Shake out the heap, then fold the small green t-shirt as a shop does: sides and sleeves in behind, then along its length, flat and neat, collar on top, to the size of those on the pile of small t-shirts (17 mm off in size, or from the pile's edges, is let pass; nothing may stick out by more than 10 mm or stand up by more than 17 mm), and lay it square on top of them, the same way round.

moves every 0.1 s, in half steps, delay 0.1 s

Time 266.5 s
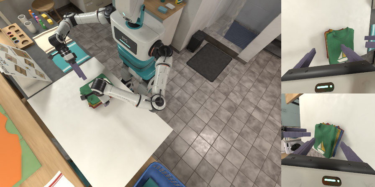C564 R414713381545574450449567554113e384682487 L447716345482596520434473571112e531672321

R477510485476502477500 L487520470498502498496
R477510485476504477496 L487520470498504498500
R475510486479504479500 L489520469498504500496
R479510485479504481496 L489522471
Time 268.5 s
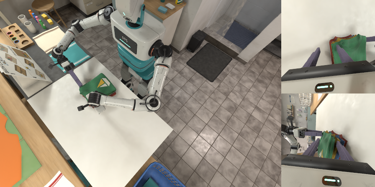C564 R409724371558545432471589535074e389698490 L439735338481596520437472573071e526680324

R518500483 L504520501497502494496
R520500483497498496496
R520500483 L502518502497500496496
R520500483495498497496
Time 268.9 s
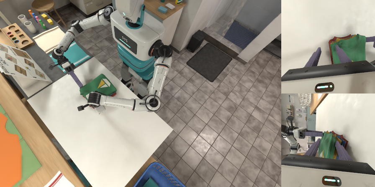C564 R411724369558546432470589535067e389698488 L439735338482596520437473573063e526680324

R518500483 L501516504499500496496
R507502491500500498496
R501500496500500498500 L502520502497502494496
R499500496500500498496 L504522501
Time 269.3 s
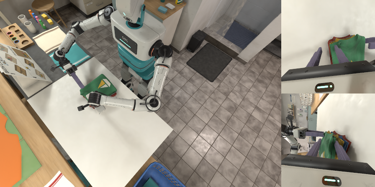C564 R414724367559544432471590534059e389699486 L439735338481596521437472572055e526680324

L506524499497500494496
R498502498500500500496
L506524501497500494496
hold
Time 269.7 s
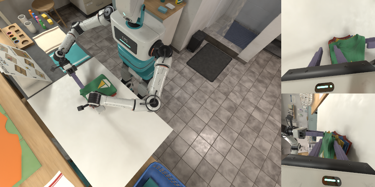C564 R414724366559544432471590533051e390699485 L439734338480596521437472573048e526680324

L503526508497502492496
L503522508499502494500
R498502498 L503518504497500496496
L500514502497500496500
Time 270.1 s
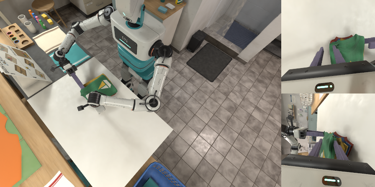C564 R414724366559544432471590533051e390699486 L439736338482596521437473573040e526680324

L500504502498500498496
hold
L502500500500500500496
L500500500
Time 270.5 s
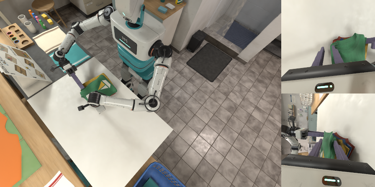C564 R414724366559544432471590533051e390699485 L439737339483597519437474573033e526680324

L500500498500500500496
hold
L500500500500500500496
hold
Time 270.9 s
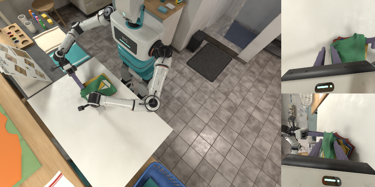C564 R414724366559544432471590533051e390699485 L439737339483597520437474573025e526680324

L500500500500500500496
hold
L500500500500500500496
hold
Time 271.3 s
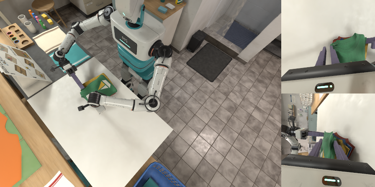C564 R414724366559544432471590533051e390699485 L439737339483597520437474573017e526680324

L500500500500500500497
hold
L500500500500500500497
hold
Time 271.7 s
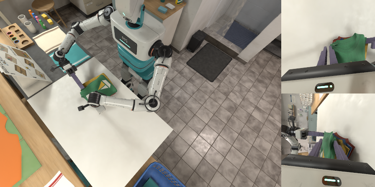C564 R414724366559544432471590533051e390699485 L439737339483597520437474573010e526680324

L500502500500500500497
L500500500
R498498502 L502492498
R495496505 L505482495
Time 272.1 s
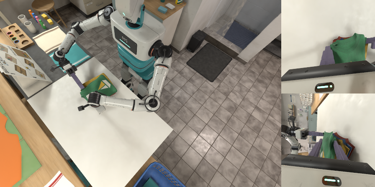C564 R414724366559544432471590533051e390699485 L439737339483597520437474573000e526680324

R493496507 L507476493
R493496507 L507474493500500500513
R490490514 L507468493
R485484521 L509462491500500498526
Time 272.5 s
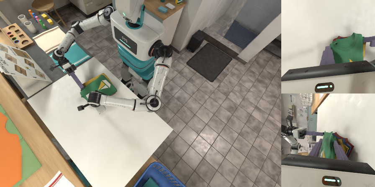C564 R412723367559544432471590533051e389698487 L441732337483597520437474573000e527678323

R481480523 L511458490
R481480523500498500505 L513460490500500500533
R489484518500492510500 L513470494502488498500
R500488512501484522511 L514486500501474494508
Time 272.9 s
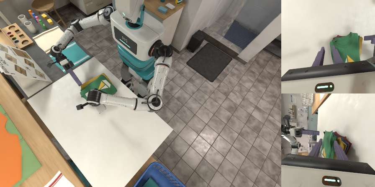C564 R409719372559544432471590533051e389696490 L443724335483597519437474573033e528674322

R507490509502480528500 L515494504501468492500
R507490507500480528505 L517496503501468492507
R505490507500480528500 L517496503501468492500e510486496
R505490509501478530506 L515496504501466492507e506486497
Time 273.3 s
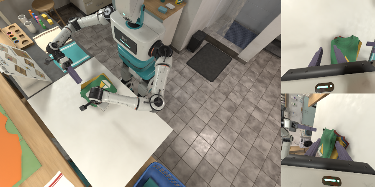C564 R409717375558555440451582528067e386692487 L446721336484597516421477557048e530673322

R505490509501478530500 L515496504501466492500
R507490507502480528505 L517496503501468492508
R505490507502480528500 L517496503501468492500
R504488510500480528506 L517496503501466492507
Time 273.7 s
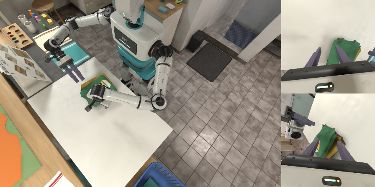C564 R411715376553569450430568519078e384687483 L450720336486598513408483535063e532671321

R504488510500478528500 L515494506501466492500
R505490507500478528500 L515494506501468492503
R509494507502476526500 L515498506499470492500
R515498506504474524505 L513500506499470494504
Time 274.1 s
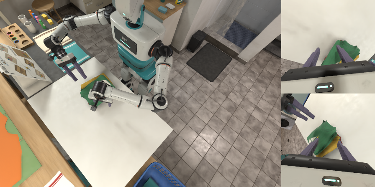C564 R411712378544579458414551506084e383682478 L453719337489599510401488510073e533669321

R517500505503472522500 L511500506499472494500
R517500505503472520500 L513500506497472494503
R517500505505470519500 L513500508497472494500
R517500505505470519504 L513500508499470496503
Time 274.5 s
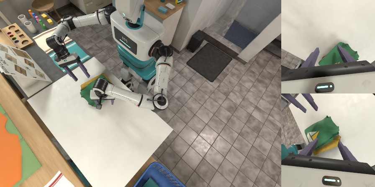C564 R415712380537587468407535489089e383679471 L456719339492599506401493488080e534669321

R517500503503472520500 L511500508499470496500
R515500504503472520503 L511500508499472494503
R515500506503470520500 L512500510499472494500
R515500506503470520500 L514500510497472494503
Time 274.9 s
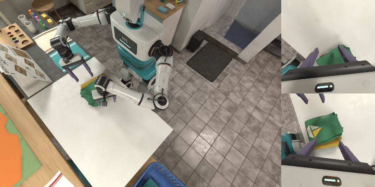C564 R418712381529593479408522469096e384675464 L459719341494600504406496466086e534668321

R517500503503472522500 L513500508497472494500
R517500503503472522505 L511500508499472496503
R515500504505472519500 L511500508499472496500
R513498504505472519500 L513500508497472494500
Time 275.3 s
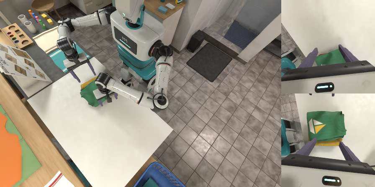C564 R422712382518597486415508449101e385672457 L462719343497600501416498446092e534668321

R509498503502480514500 L509500507499482496500
hold
L500500500500498500500
hold
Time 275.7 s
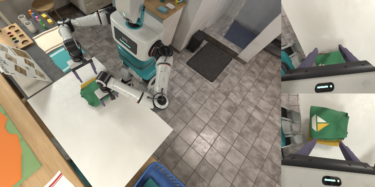C564 R424712382509599490422501437101e387669453 L464719344500600500424500435092e533667321

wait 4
R502500500
hold
hold
hold
R509518493500496500500 L493524509
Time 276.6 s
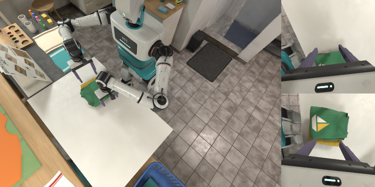C564 R424712382510599490422501437101e387669453 L463719344500600500424500434092e533667321

R518538483500492500500 L487548518
R519546481498492500500 L485558521
R518544483498492500500 L487556518
R512536488 L490546516
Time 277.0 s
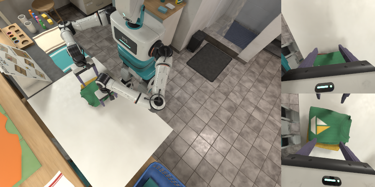C564 R428720379510599490426501433101e388672451 L461729347500600500424500434092e531671321

R507528493 L491534509
R504526497 L493532507
R502524500 L493530507
R500518500 L495518507
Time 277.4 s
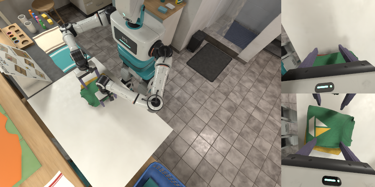C564 R429726378510599490427501432101e389676449 L459737350500600500424500435092e529676322

R500512500 L495504505
R500510500 L493500507
R500510500 L493498507
R498506502 L493496507500502500500
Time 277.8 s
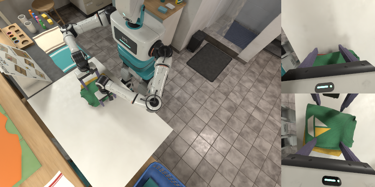C564 R429729378510599490426501432101e389678450 L458739351500600500424500434092e528677323

R497502507500502500500 L495492505
R497502509 L495492505500504500500
R497502509500502500500 L495492505
R497500509500504500500 L495492507500502500500
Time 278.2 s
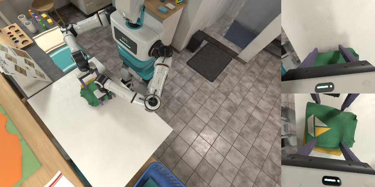C564 R429730379510599490426501433101e389678451 L457737352500600500423500436092e526676323

R497500509 L495492507500502500500
R497500509500502500500 L495492505500504500500
R497500509500502500500 L495490505
R497502509500502500500 L495490505500502500500
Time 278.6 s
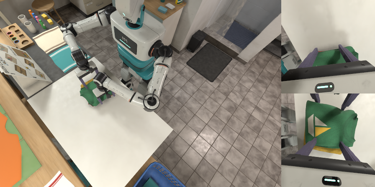C564 R428729381510599490424501435101e388678453 L455735354500600500422500438092e524676323

R497502509500504500500 L495492505500502500500
R497500507 L497496505
L498498502
R500500500
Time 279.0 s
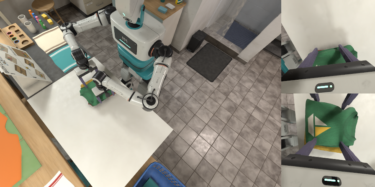C564 R427730382510599489423501436101e387678455 L455734355500600500421500439092e523675324

hold
hold
R500502500 L507498493
L512494488
R501502504 L512494488
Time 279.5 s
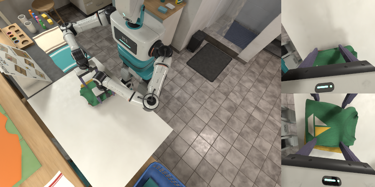C564 R427730382510599489423501436101e387678455 L456734354500600500421500438092e523675324

R497502507500502502500 L509496491
R497502509 L507496493
R497500509500502500500 L507496495
R498500510500504500500 L509498493
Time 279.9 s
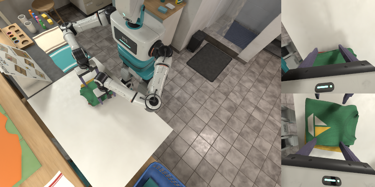C564 R427730383509599489422500437101e387678456 L457732352500600500421500439092e526674323

R498500510 L507498493
R497500509500502500500 L507496493
R497500507 L507496493
R499500504502502500500
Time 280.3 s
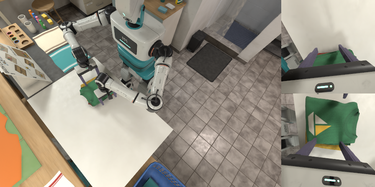C564 R427730385509599489421500439101e386679458 L459732350500600500421500439092e528674322

hold
R500500500500500500500
hold
L500502500502500502507
R500496500e498490500 L500508502511500508500
